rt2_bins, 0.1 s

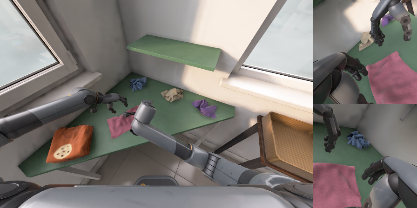R 496 72 877, 10 8 -99, 99 -4 10, 62, tips 17 7 123, 27 86 125, 6 86 124, -16 87 121. L 531 232 878, 3 -15 -99, -64 76 -14, 62, tips 17 -7 123, 27 -86 125, 6 -86 125, -16 -86 121. Base. Head 0 50. Camera 128 0 1407, 64 0 -77, 0 -100 0

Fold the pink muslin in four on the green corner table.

0 125 133 128 128 128 132 91 128 128 128 128 128 128 128 128 128 128 128 128 124 134 128 128 128 131 90 128 128 128 128 128 128 128 128 128 128 128 128 130 128 125 128 128
